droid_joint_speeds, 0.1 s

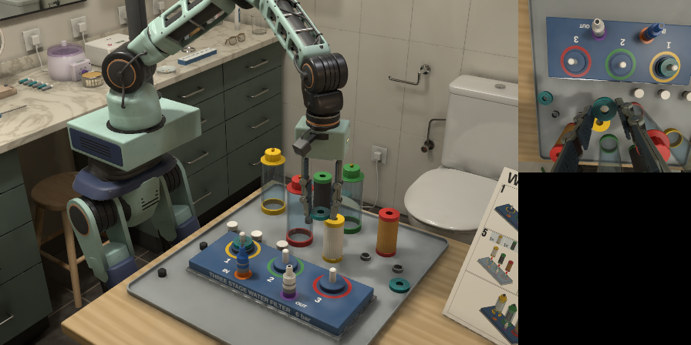R joints -27 51 -51 81 41 68 41, 606 -34 154, 0 1 -100, -94 -34 -1, 40. Torso joints 435. Base. Camera 1167 -946 794, -55 70 -47, 79 61 -2

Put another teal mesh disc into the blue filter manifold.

[0.18, 0.01, -0.09, 0.28, 0.13, -0.16, -0.45, 0.74, 0.000, 0.000, 0.000, 0.00]
